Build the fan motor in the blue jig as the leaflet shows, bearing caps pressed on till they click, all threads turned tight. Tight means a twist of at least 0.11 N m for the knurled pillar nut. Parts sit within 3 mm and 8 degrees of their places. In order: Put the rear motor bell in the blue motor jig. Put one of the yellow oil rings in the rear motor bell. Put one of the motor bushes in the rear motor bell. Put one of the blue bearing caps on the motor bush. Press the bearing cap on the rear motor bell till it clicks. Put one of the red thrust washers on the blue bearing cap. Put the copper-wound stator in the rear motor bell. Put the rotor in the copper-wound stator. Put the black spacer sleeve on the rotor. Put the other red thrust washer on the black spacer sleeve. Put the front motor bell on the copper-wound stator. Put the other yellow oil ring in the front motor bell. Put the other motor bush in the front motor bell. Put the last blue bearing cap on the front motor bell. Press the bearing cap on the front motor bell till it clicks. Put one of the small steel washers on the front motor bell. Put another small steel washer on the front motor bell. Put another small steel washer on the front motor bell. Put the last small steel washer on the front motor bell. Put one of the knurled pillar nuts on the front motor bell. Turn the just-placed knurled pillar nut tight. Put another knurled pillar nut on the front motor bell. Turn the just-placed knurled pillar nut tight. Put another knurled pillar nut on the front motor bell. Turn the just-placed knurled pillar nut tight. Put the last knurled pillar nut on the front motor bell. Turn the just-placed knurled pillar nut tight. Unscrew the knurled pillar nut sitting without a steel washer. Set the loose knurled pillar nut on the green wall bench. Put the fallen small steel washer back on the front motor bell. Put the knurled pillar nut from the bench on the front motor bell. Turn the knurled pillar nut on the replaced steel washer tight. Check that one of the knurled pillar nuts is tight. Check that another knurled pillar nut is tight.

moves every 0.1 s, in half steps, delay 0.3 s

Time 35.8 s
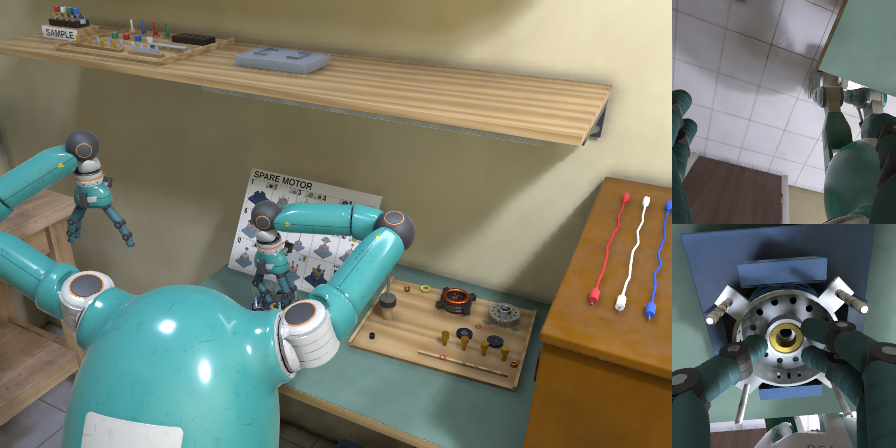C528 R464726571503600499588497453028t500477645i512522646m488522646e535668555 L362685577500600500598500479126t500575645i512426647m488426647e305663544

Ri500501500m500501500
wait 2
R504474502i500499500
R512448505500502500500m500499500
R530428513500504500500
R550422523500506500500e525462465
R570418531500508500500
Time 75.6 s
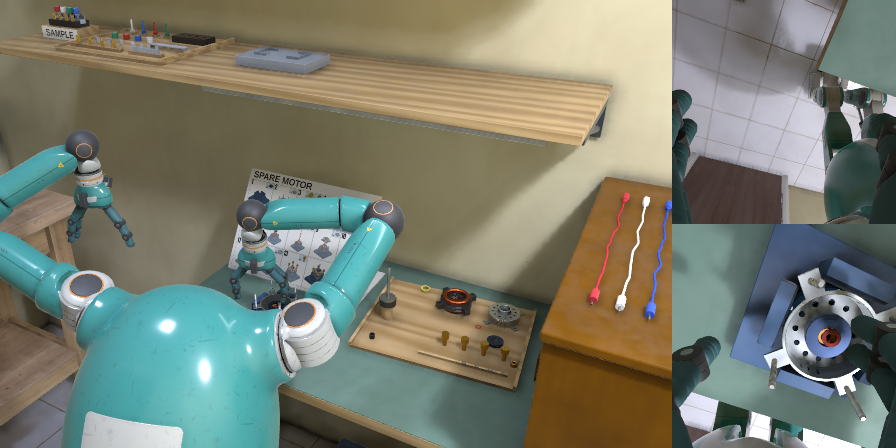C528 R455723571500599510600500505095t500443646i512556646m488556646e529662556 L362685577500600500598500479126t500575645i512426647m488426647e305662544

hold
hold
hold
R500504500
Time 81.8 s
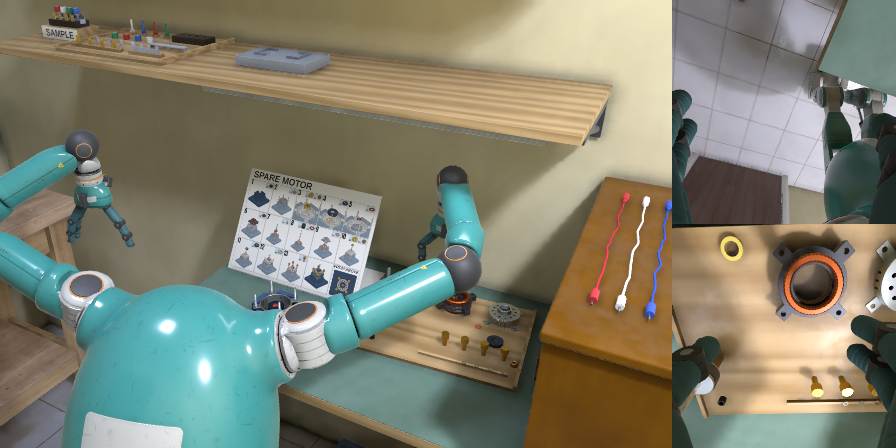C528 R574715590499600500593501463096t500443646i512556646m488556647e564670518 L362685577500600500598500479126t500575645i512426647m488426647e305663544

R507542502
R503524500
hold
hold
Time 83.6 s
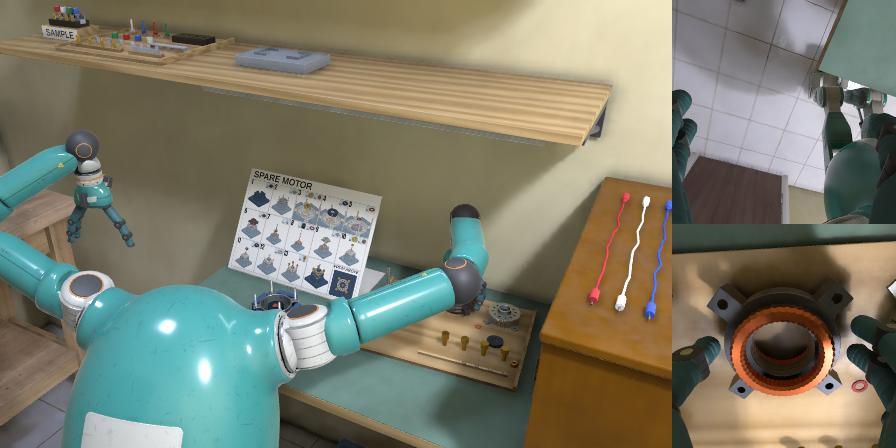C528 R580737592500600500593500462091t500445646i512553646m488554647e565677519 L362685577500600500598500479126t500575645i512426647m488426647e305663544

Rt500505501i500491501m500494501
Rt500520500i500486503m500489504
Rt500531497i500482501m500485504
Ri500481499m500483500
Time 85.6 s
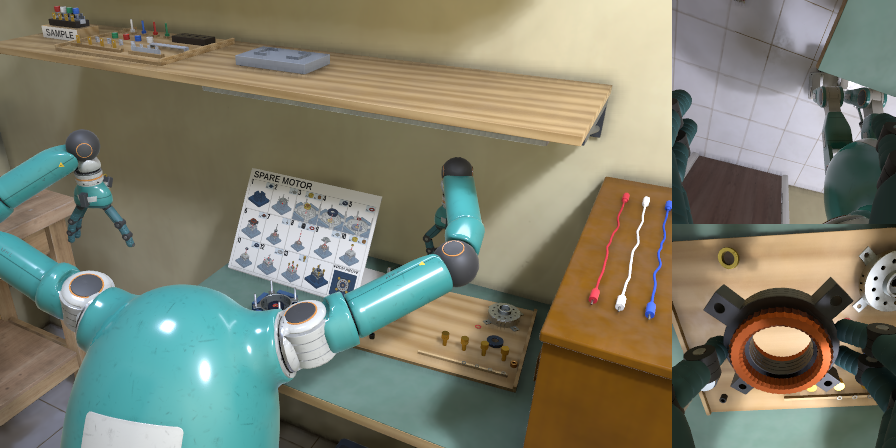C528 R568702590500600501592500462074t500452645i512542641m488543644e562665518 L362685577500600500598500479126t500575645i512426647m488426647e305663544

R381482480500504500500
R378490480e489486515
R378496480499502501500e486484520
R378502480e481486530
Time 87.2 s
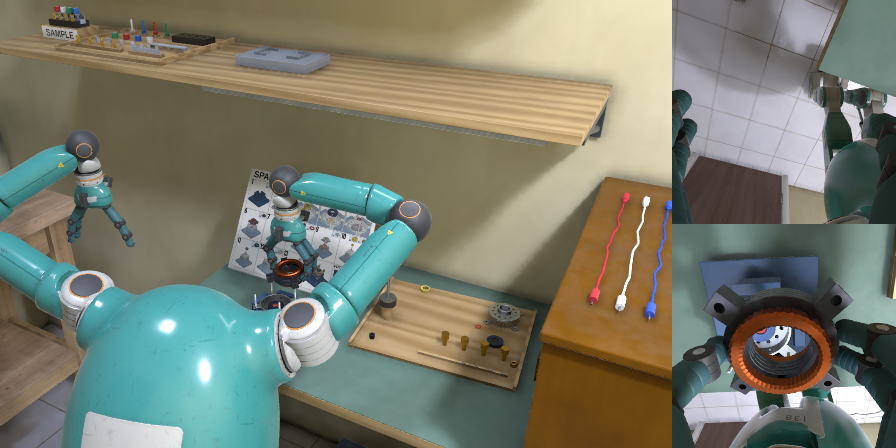C528 R469708572501600500589499455074t500452645i512542641m488543644e538656547 L362685577500600500598500479126t500575645i512426647m488426647e305662544

R496504498500502500500
hold
hold
R503498500494502508500
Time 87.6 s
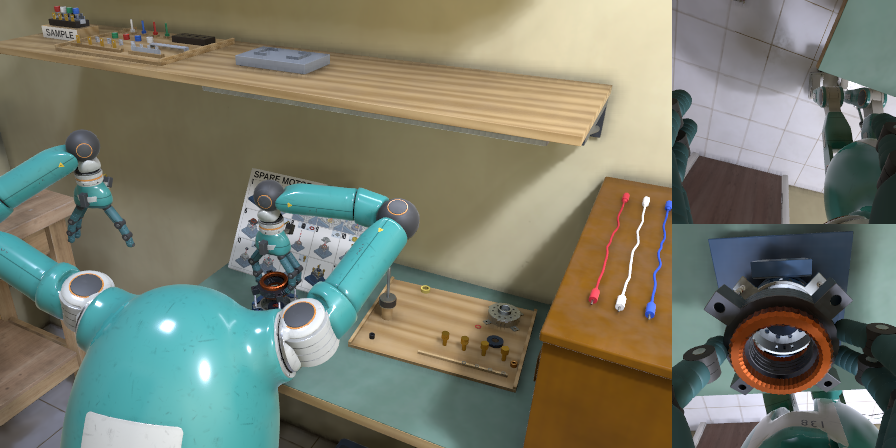C528 R465714571500600500589500455074t500452645i512542641m488543644e536658550 L362685578500600500598500479126t500575645i512426647m488426647e305662544

R506498500488504513500
R504498502490502509500
hold
hold
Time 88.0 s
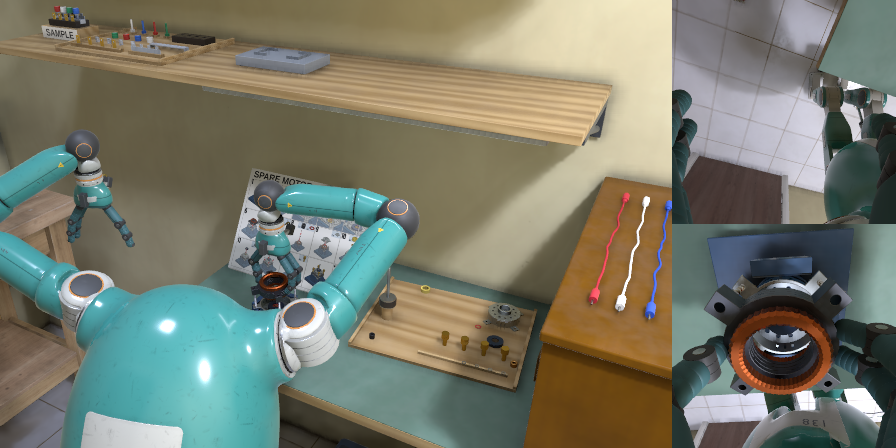C528 R465714571496600496588502453074t500452645i512542641m488543644e538660549 L362685577500600500598500479126t500575645i512426647m488426647e305662544

hold
R501498499
R500502500
R500506500
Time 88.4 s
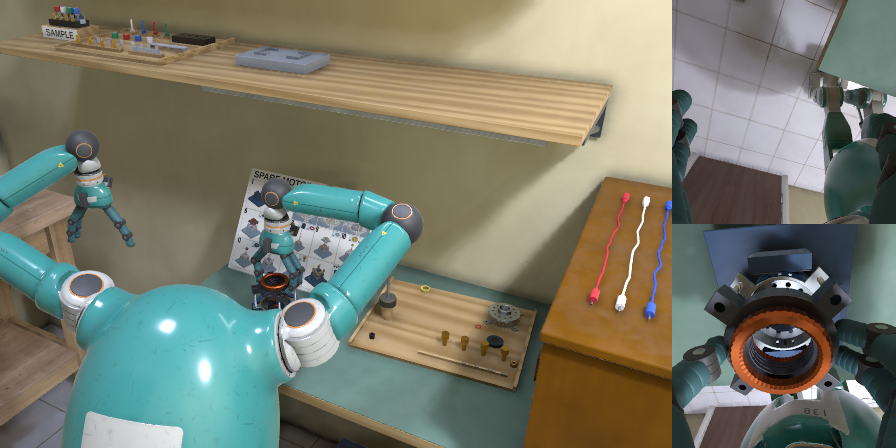C528 R465714571494600494588502453074t500452645i512542641m488543644e538660550 L362685577500600500598500479126t500575645i512426647m488426647e305662544

R500510500
R500510500
R500508500
R500508500
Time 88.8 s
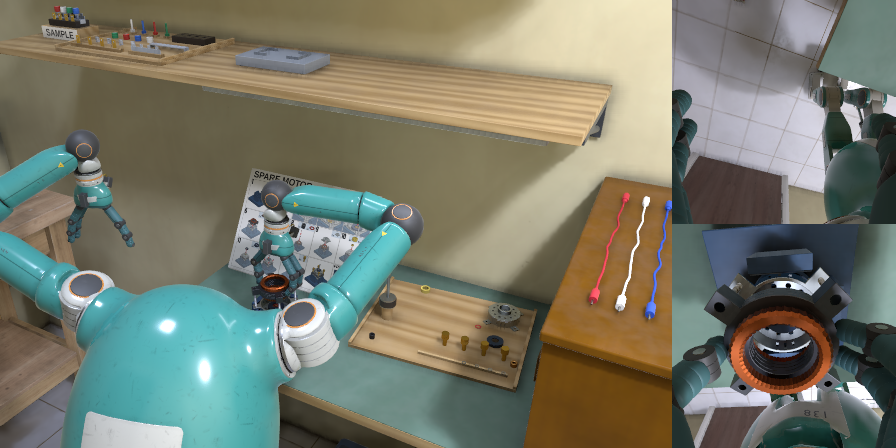C528 R465716571494600494588502453074t500452645i512542641m488543644e538661550 L362685577500600500598500479126t500575645i512426647m488426647e305662544

R500508500
R500508500
R500508500e499496499
R499508499
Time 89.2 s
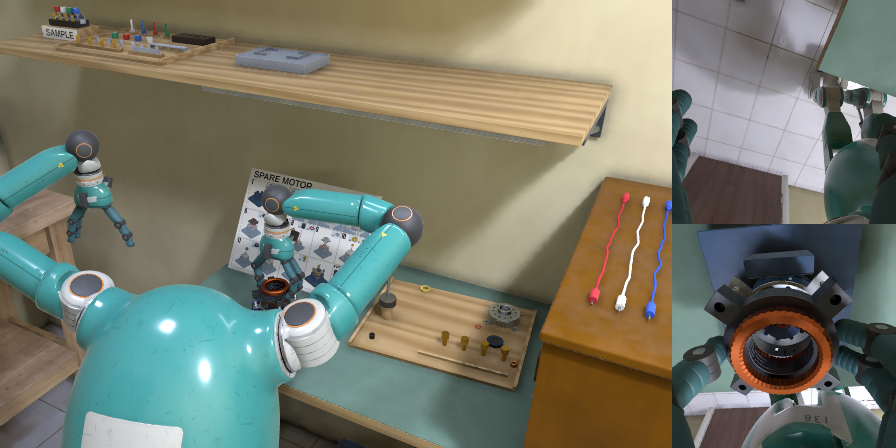C528 R465718571494600494588502453074t500452645i512542641m488543644e539663550 L362685577500600500598500479126t500575645i512426647m488426647e305662544

R500506500
R500508500
R500510500
R500510500
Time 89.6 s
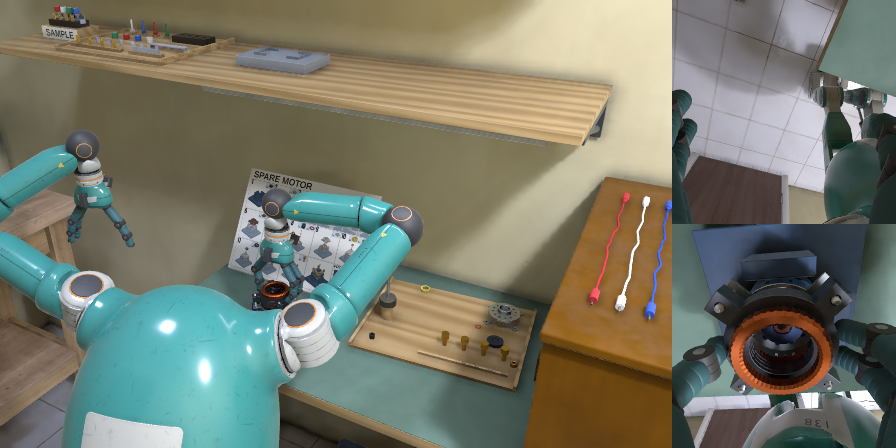C528 R465720571494600494588502453074t500452645i512542641m488543644e539663550 L362685577500600500598500479126t500575645i512426647m488426647e305663544

R500508500
R499510499t500522497i500484498m500484498
Rt500508500i500494500m500494500
R500500500t500499500i500501501m500501501
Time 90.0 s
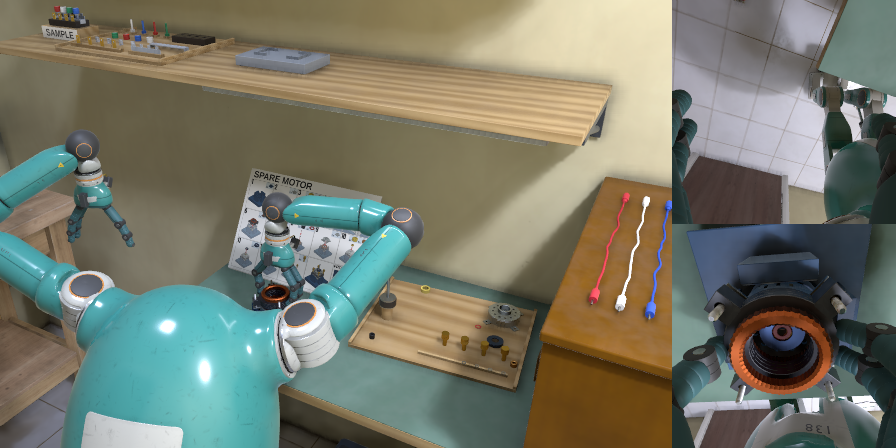C528 R465723571494600494588502453074t500452645i512542641m488543644e539664551 L362685577500600500598500479126t500575645i512426647m488426647e305663544

R500500500t500498500i500502503m500502502
Rt500497500i500503505m500503502
Rt500497500i500504504m500504501
Rt500493500i500510502m500508501
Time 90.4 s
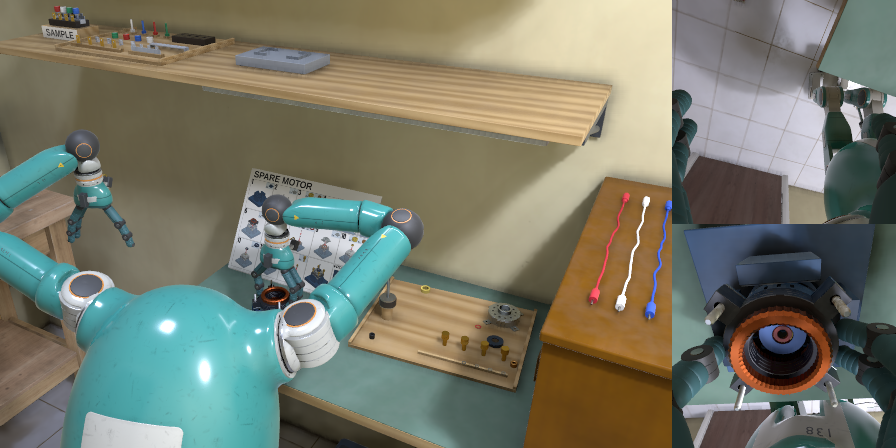C528 R465724571494600494588502453079t500449645i512545644m488545646e539664551 L362685577500600500598500479126t500575645i512426647m488426647e305663544

Rt500496500i500508500m500507500
Rt500499500i500505500
hold
R500496500
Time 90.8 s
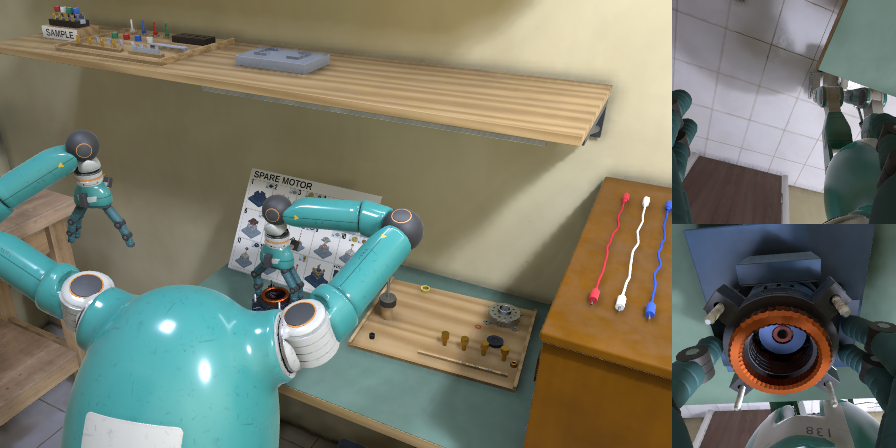C528 R465724571494600494588502453093t500444645i512553647m488552647e539665551 L362685577500600500598500479126t500575645i512426647m488426647e305663544

R500482500
R500466500
R500462500
R500470500
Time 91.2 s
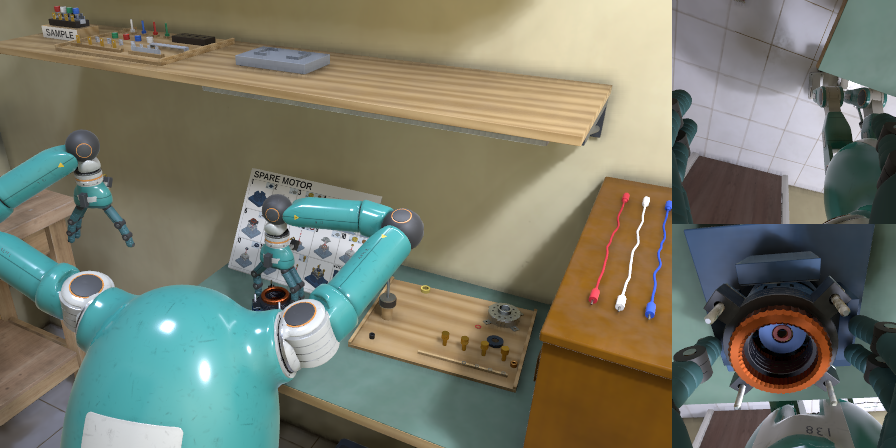C528 R465721571494600494588502453092t500445645i512554647m488554647e539664551 L362685577500600500598500479126t500575645i512426647m488426647e305663544

R500484500
R500494500
hold
R500500500
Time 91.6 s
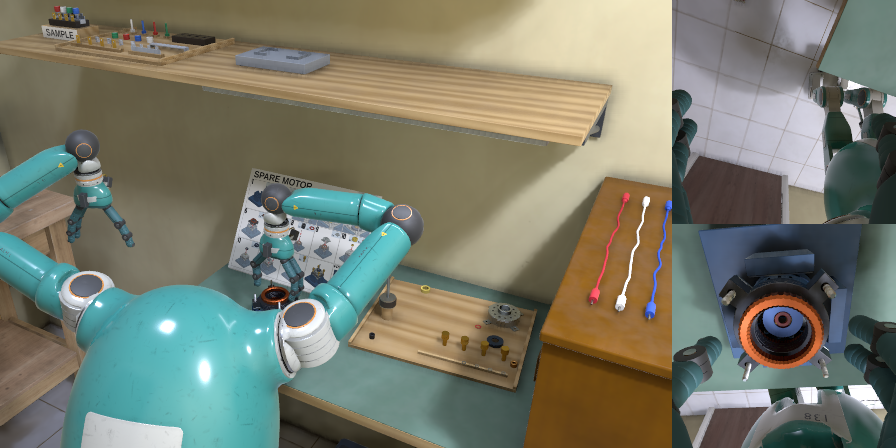C528 R465716571494600494588502453092t500445645i512554647m488554647e538661550 L362685577500600500598500479126t500575645i512426647m488426647e305663544

Rm500501500
Rt500497501i500503501m500504501
Rt500490502i500510501m500511501
Rt500486501i500516500m500516500
Rt500487500i500515499m500515499
Rt500490498
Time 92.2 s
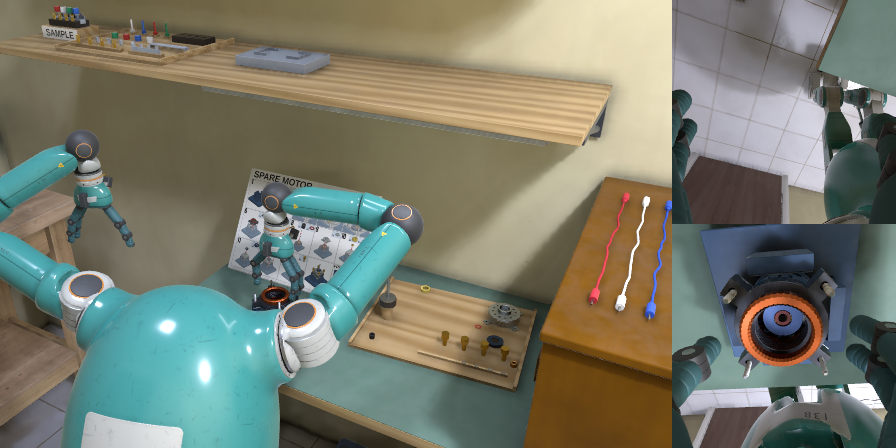C528 R465716571494600494588502453101t500440646i512559647m488559647e538661550 L362685577500600500598500479126t500575645i512426647m488426647e305663544

Rt500494499
Ri500501500
hold
R503496500t500506500i500494500m500494500
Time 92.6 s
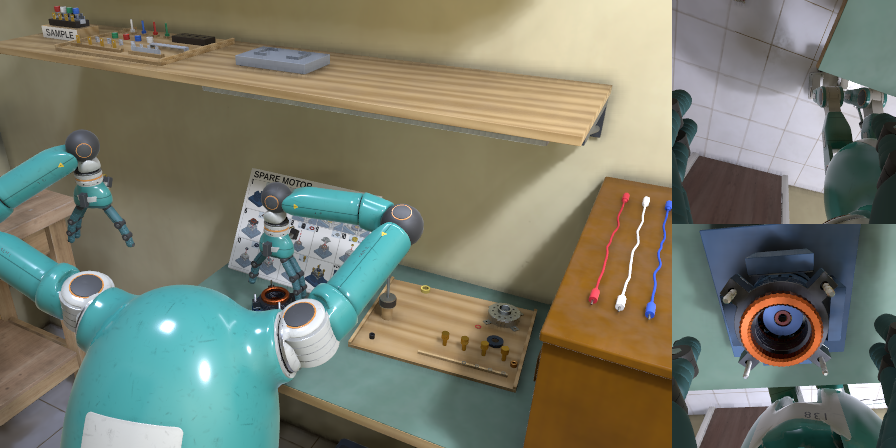C528 R465716571494600494588502453126t500426646i512573646m488574646e538661550 L362685577500600500598500479126t500575645i512426647m488426647e305663544

R508484501t500512500i500487500m500487500
R518472503t500511500i500488500m500488500
R532468503500500497500t500509500i500489500m500488500
R544468504t500507500i500488500m500488500
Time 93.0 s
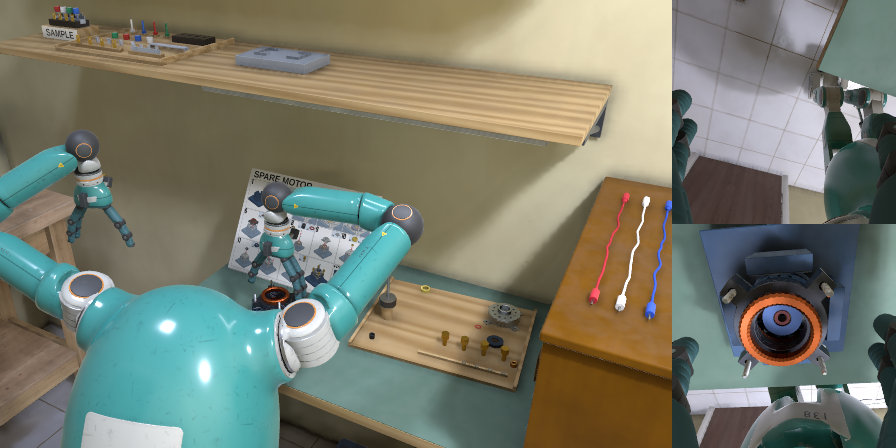C528 R466714571494600494588502453119t500431646i512567647m488567647e539661549 L362685577500600500598500479126t500575645i512426647m488426647e305663544

R555468505500500497500t500506500i500488500m500488500
R563470505500500494500t500506499i500489500m500488500
R570472507t500507499i500488500m500488500e531494462
R572474509499500496500t500508500i500488500m500488500e531492459
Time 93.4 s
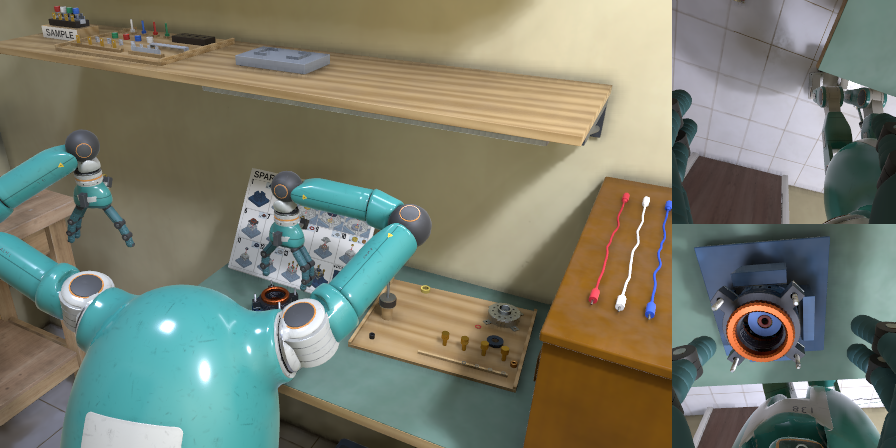C528 R475708572496600494588501453093t500442646i512552647m488552647e544659544 L362685577500600500598500479126t500575645i512426647m488426647e305663544

R575476509500500494500t500509500i500488500m500488500
R576478507500498494500t500509500i500488500m500488500
R576482507500498494500t500509500i500488500m500488500
R576484507500500494500t500509500i500488500m500488500
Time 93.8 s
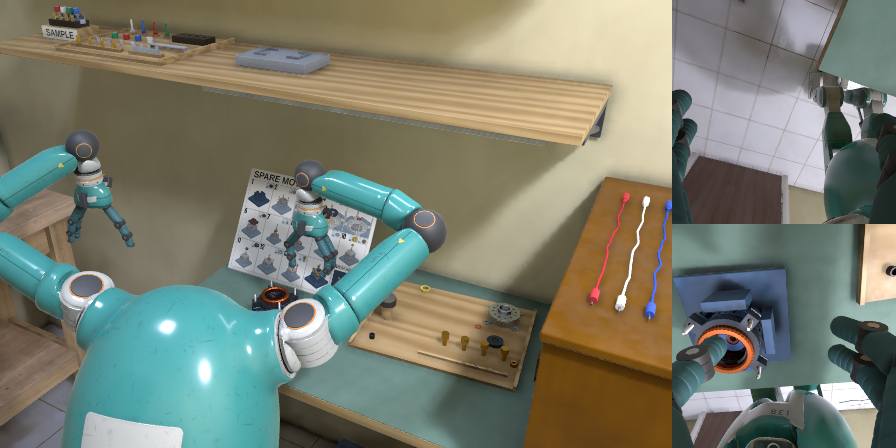C528 R491702574499600494588498453070t500451646i512538647m488538647e550658535 L362685577500600500598500479126t500575645i512426647m488426647e305663544

R576486507500500494500t500511500i500489500m500490500
R575486509500500494500t500512500i500494500m500495500
R575490509500500494500t500512500i500496500m500496500
R572494509t500512500
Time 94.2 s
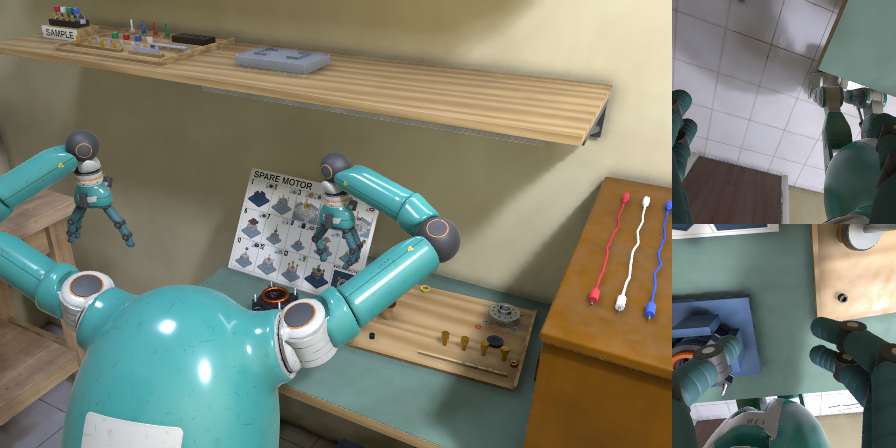C528 R509698576503600495588495454041t500464646i512523647m488523647e556659528 L362685577500600500598500479126t500575645i512426647m488426647e305663544

R566496505502500496500t500503499i500495499m500495499e513500472
R558500505500500494500t500511496i500490497m500490497
R551504506t500504499i500497499m500497499
R542510505500500497500t500512497i500494498m500494498
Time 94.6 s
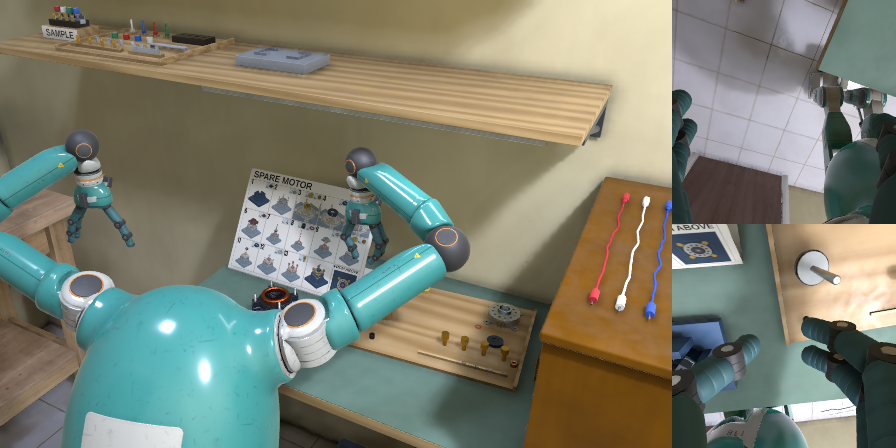C528 R523697578506600495588493454027t500476646i512520647m488520647e559660522 L362685577500600500598500479126t500575645i512426647m488426647e305663544

R532516503t500498502i500506502m500506502
R521520503500498497500
R510514502
Rt500498501
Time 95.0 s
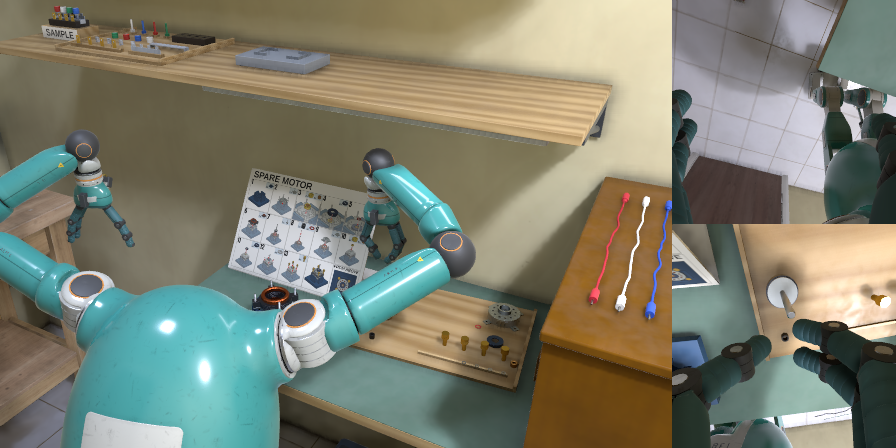C528 R532698579508600495588491454013t500484643i512514645m488514645e561662519 L362685577500600500598500479126t500575645i512426647m488426647e305663544

R500500500i500501500m500501500
hold
R500506500t500504500i500496500m500496500
R499528499t500507498i500494498m500494498
R499552499t500503500i500497500m500497500
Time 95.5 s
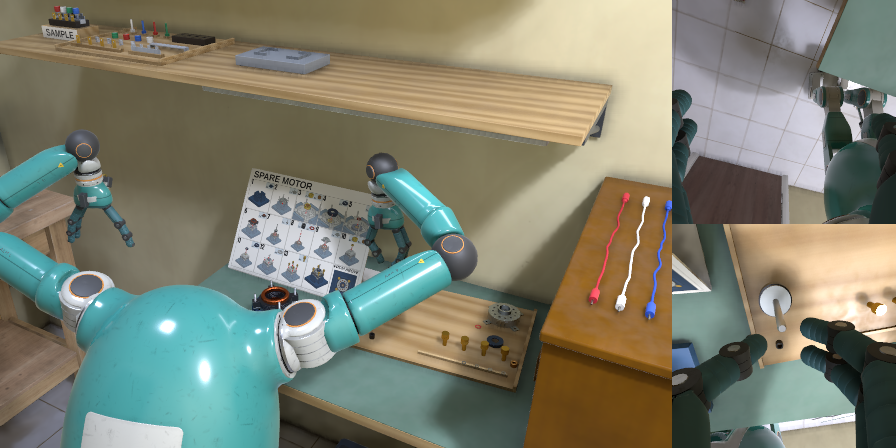C528 R534700579509599495588490454024t500479646i512520647m488520647e561662518 L362685577500600500598500479126t500575645i512426647m488426647e305663544

R500572500t500509497i500493498m500493498
R500578500t500500501i500500501m500500501
R500566500t500498501
R500548500
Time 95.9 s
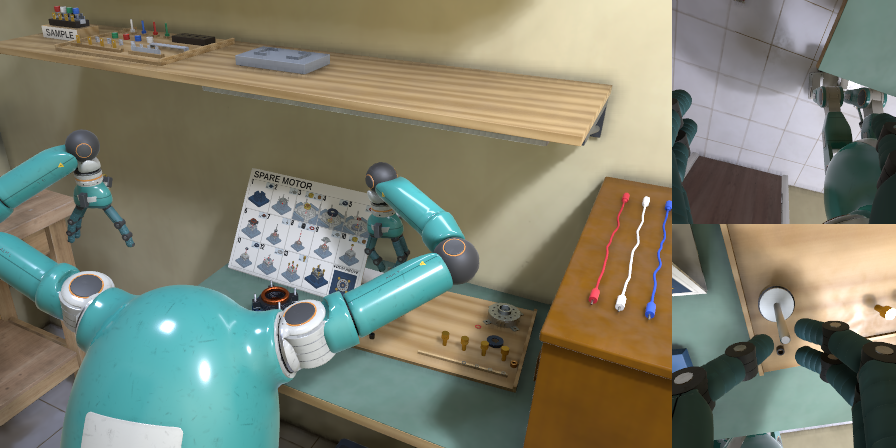C528 R533710579509599495588490454013t500485645i512515646m488515646e563665517 L362685577500600500598500479126t500575645i512426647m488426647e305663544

R500526500
Ri500501500
hold
R500500500
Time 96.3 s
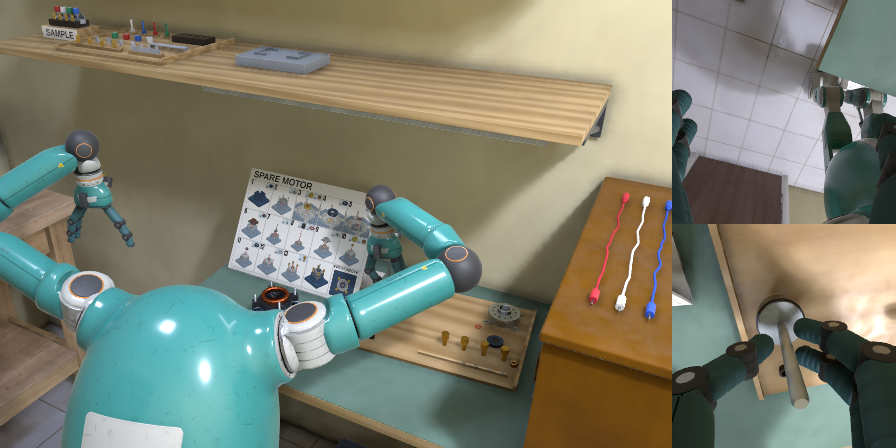C528 R533721579509599495588490454015t500483645i512515647m488515647e564669517 L362685577500600500598500479126t500575645i512426647m488426647e305663544

hold
R499500499
Rt500505500i500495500m500495500
R499500499
Rt500505500i500494500m500494500
Rt500505500i500494500m500494500
Rt500505500i500494500m500494500
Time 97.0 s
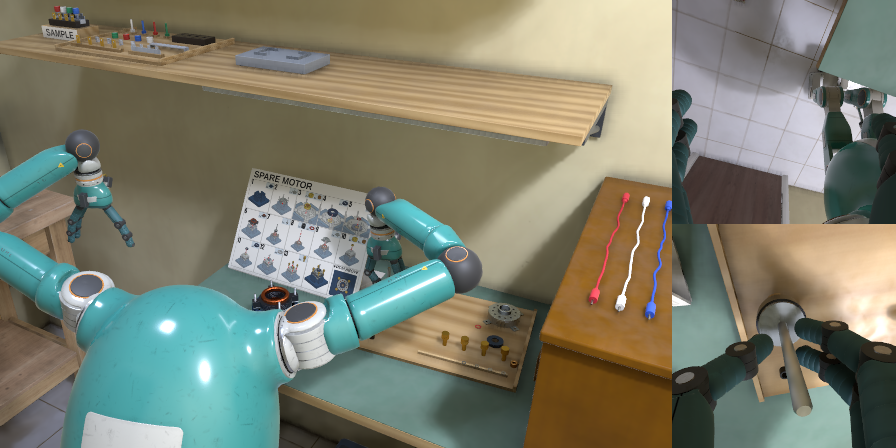C528 R533721578509599495588490454009t500487645i512513647m488512647e564669517 L362685577500600500598500479126t500575645i512426647m488426647e305663544

Rt500505500i500494500m500495500
Rt500503499i500496498m500498499
Rt500508496i500492496m500495497
Rt500513492i500488493m500491495
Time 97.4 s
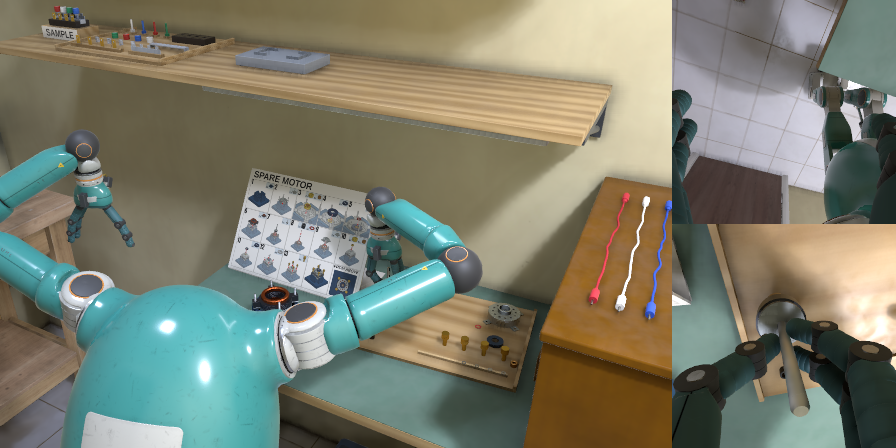C528 R533721578509599495588490454000t500491646i512509648m488507647e564669517 L362685577500600500598500479126t500575645i512426647m488426647e305663544

Rt500513493i500487494
Rt500513494i500486494m500493497
hold
Ri500485494
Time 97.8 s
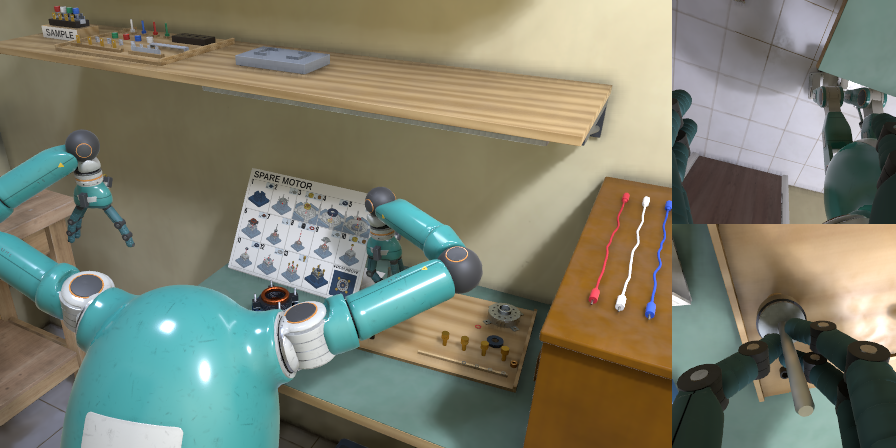C528 R533721578509599495588490454000t500493644i512509647m488501644e564669517 L362685577500600500598500479126t500575645i512426647m488426647e305663544

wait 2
R500480500e497486497
R500464500
R500468500
hold
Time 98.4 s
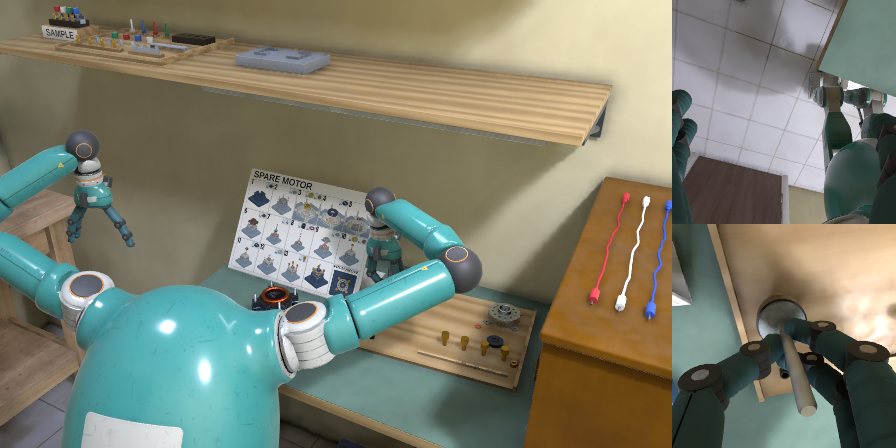C528 R533721578509599495588490454000t500493645i512509647m488501644e564668516 L362685577500600500598500479126t500575645i512426647m488426647e305663544

R500496500
hold
R499494499
R499476499
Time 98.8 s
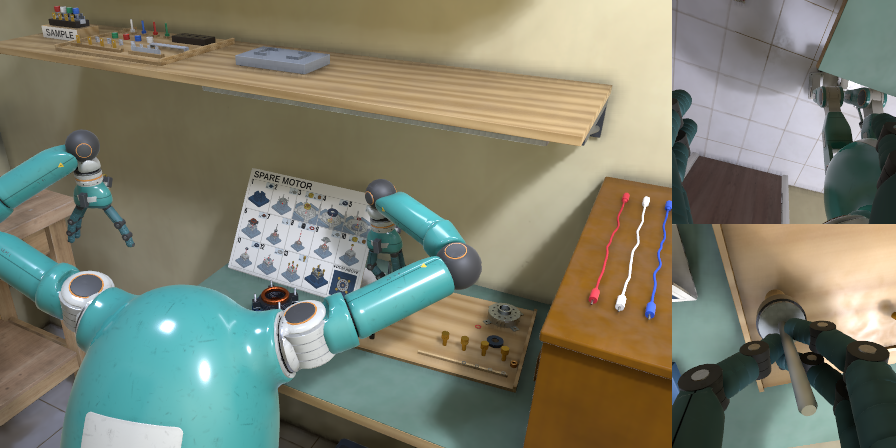C528 R533716578509599495588490454000t500493645i512509647m488501644e564666516 L362685577500600500598500479126t500575645i512426647m488426647e305663544

R493456498
R473446497
R449446494
R425450491
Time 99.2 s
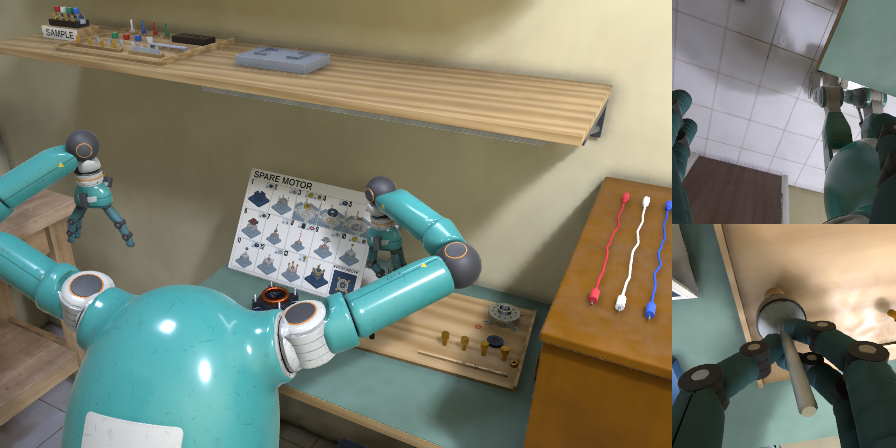C528 R532710578509600495588490454000t500493645i512509647m488501644e563665517 L362685577500600500598500479126t500575645i512426647m488426647e305663544

R407454489
R396458488i500484493m500494497
R390462488e459468550
R389470486501500501500e452462548
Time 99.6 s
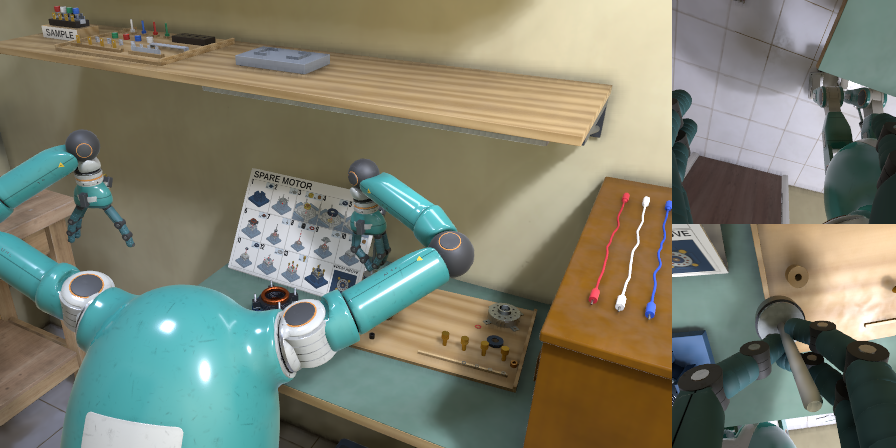C528 R518701576509599495588490454000t500493645i512509648m488501644e559661524 L362685577500600500598500479126t500575645i512426647m488426647e305663544

R389476486e446454542
R389484486e439456546
R387492487e435466550
R393504488e435478550
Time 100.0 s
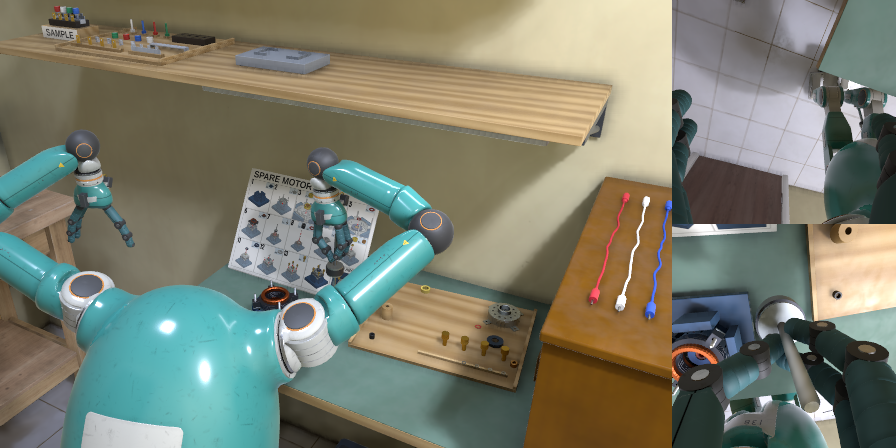C528 R491694573509600496588490454000t500493645i512508648m488500644e548653534 L362685577500600500598500479126t500575645i512426647m488426647e305663544

R403516490e438488547
R423532491e449498539
R447544494e467506529
R473546497
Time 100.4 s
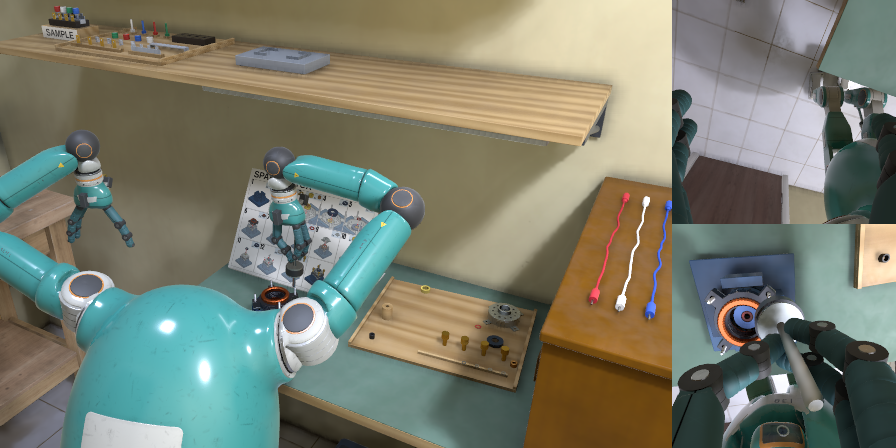C528 R469696570509599495588490454000t500493645i512508648m488500644e534648545 L362685577500600500598500479126t500575645i512426647m488426647e305663544

R492538499
R500522500
R500506500
hold
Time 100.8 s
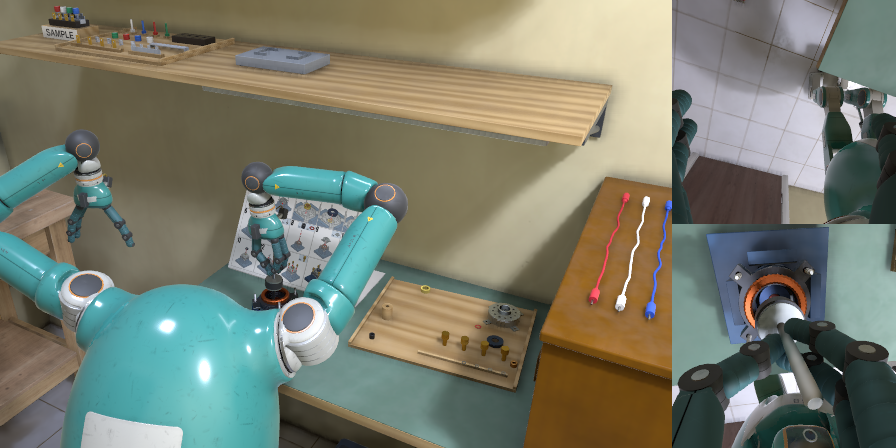C528 R464705570509599495588490454000t500493645i512508648m488500644e529650550 L362685577500600500598500479126t500575645i512426647m488426647e305662544

hold
hold
hold
hold
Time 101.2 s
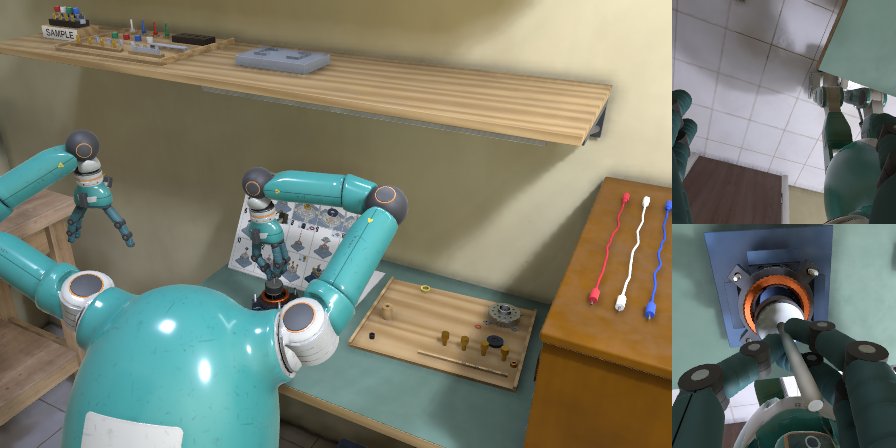C528 R464706570508600495588490454000t500493645i512508648m488500644e530650550 L362685577500600500598500479126t500575645i512426647m488426647e305662544

R499500501500500494500t500512494i500484492
R499504501501500492500
R496504501501500492500
R496504501499500493500
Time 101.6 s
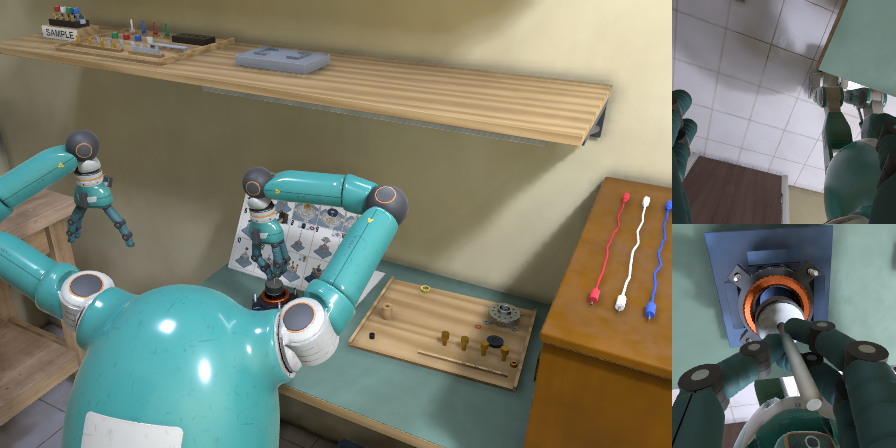C528 R464706570510599495588489454000t500493645i512508648m488500644e529650551 L362685577500600500598500479126t500575645i512426647m488426647e305662544

R499502501499500496500
hold
R500498500
hold
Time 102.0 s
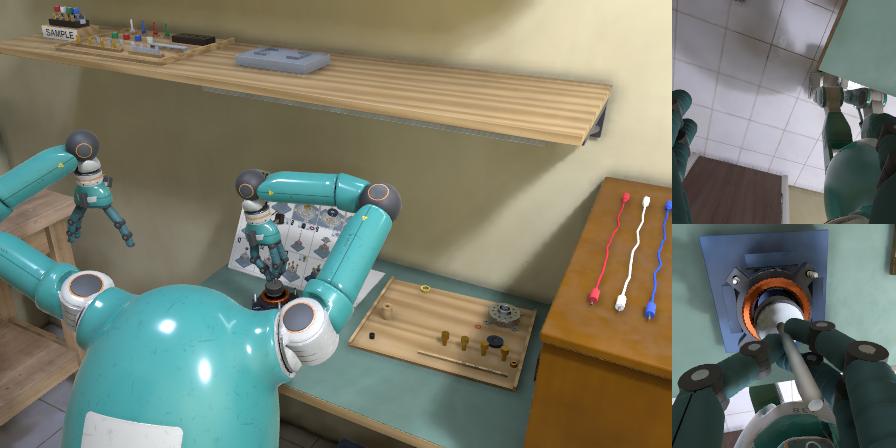C528 R463707570515599495588484454000t500493645i512508647m488500644e526650552 L362685577500600500598500479126t500575645i512426647m488426647e305662544

hold
hold
hold
R500498500499500499500
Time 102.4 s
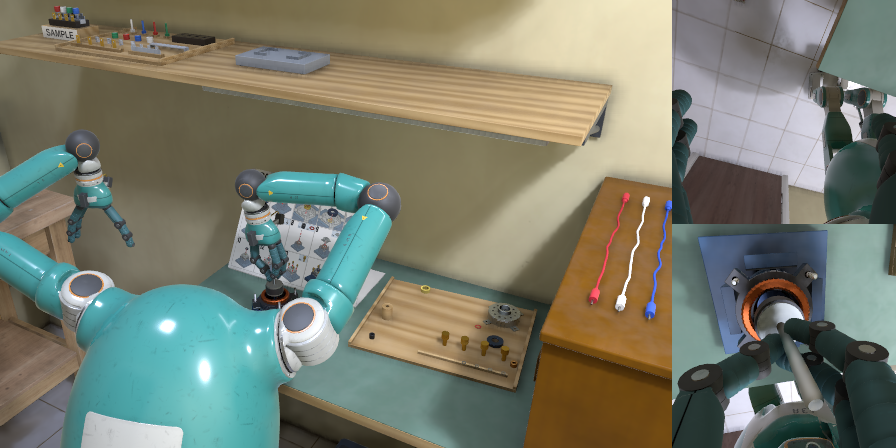C528 R463707570515599495588484454000t500493645i512508647m488500644e526650552 L362685577500600500598500479126t500575645i512426647m488426647e305662544

R500498500496500498500
hold
R500500500
hold
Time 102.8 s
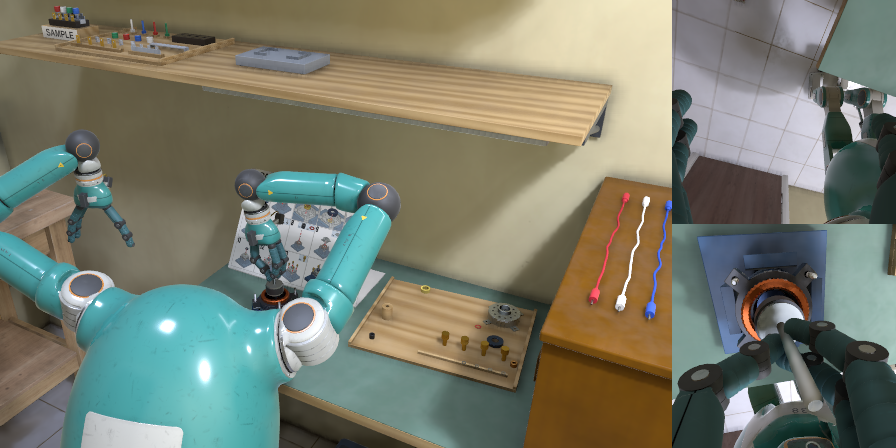C528 R463707570515599493587483455000t500493645i512508647m488500644e525650553 L362685577500600500598500479126t500575645i512426647m488426647e305662544

hold
hold
Ri500483491
hold
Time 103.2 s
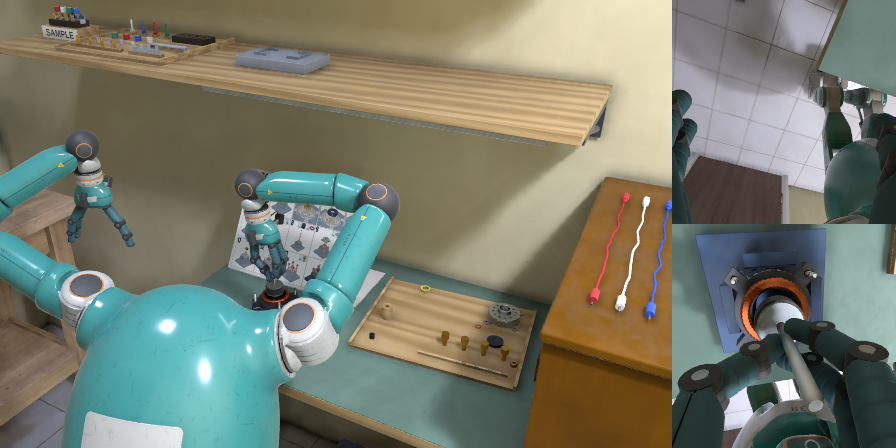C528 R463707570516599493587483455000t500493645i512508647m488500644e525650553 L362685577500600500598500479126t500575645i512426647m488426647e305662544

hold
R500500500
R500504500
R500508500
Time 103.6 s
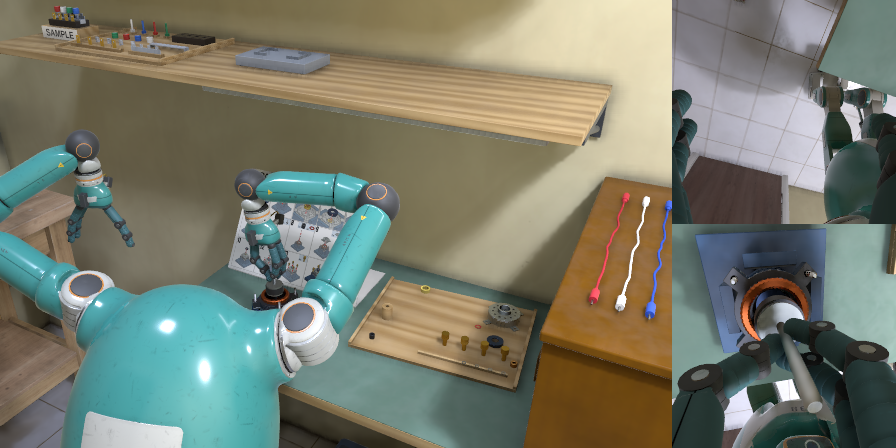C528 R463707570516599493587483455000t500493645i512508647m488500644e525650553 L362685577500600500598500479126t500575645i512426647m488426647e305662544

R500510500
R500510500
R500508500
R500508500
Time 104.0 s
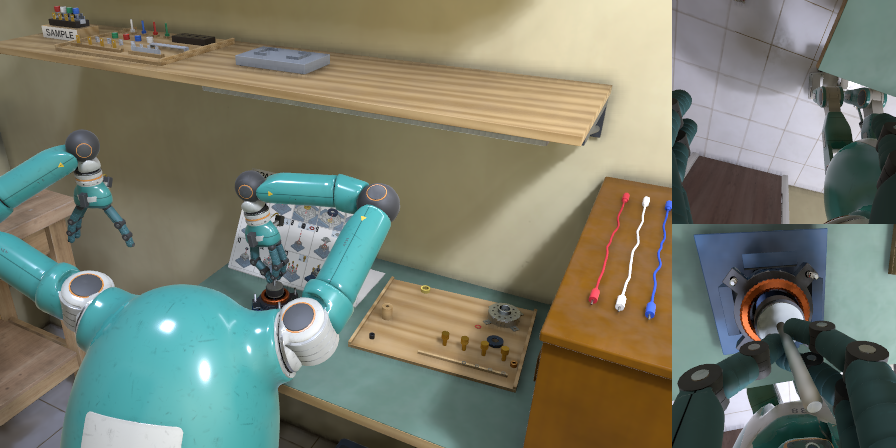C528 R463709570516599493587483455000t500493645i512508647m488500644e525651553 L362685577500600500598500479126t500575645i512426647m488426647e305662544

R500510500
R500510500
R500508500
R500508500
